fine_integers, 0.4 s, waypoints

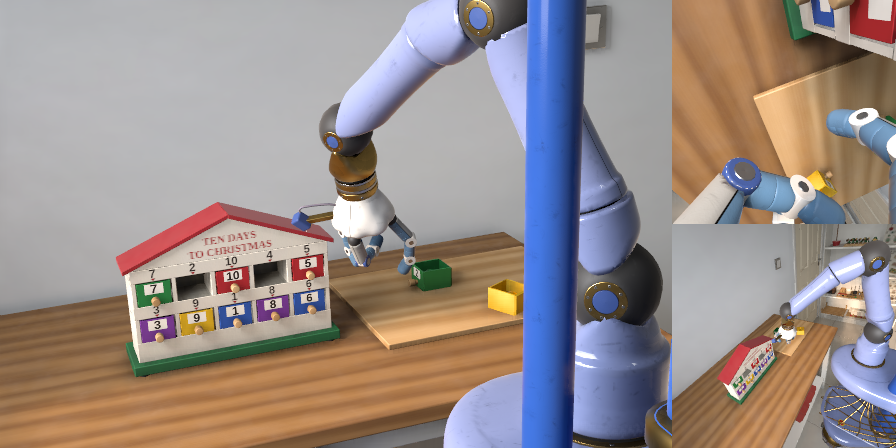R 467 141 132, 23 -22 -95, 66 -68 32, 61, tips 0 29 102, 37 22 147, -38 21 147. Base. Camera -856 625 683, 90 -29 -32, -32 -95 -5
46738,14075,13179,26329,10690,1973,6057,0,2856,10195,3724,2164,14659,-3767,2121,14713,0,0,0

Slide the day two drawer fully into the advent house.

53090,5472,11653,27332,5656,776,6018,0,2862,10189,3716,2179,14660,-3735,2109,14708,1,-3,0
